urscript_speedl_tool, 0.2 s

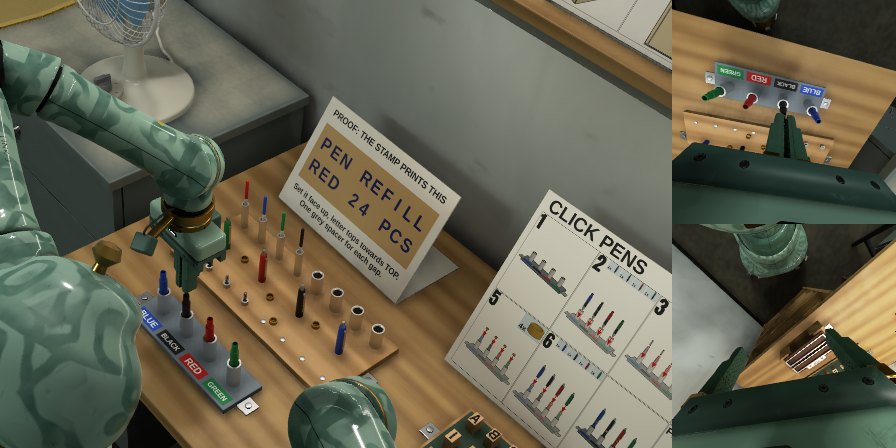R 79 915 511, 0 100 0, -21 0 98, 110. L -103 1037 979, -1 100 0, -67 -1 74, 4. Base. Camera 1159, 7 68 73, 99 -10 0

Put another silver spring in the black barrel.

speedl(in_tool([0.000, 0.000, 0.000, 0.00, 0.00, 0.00]), a=5) # right
rq_move(0) # right
speedl(in_tool([0.001, 0.000, 0.017, 0.00, 0.00, 0.00]), a=5) # left
rq_move(255) # left
set_base([0.000, 0.000, 0.00])
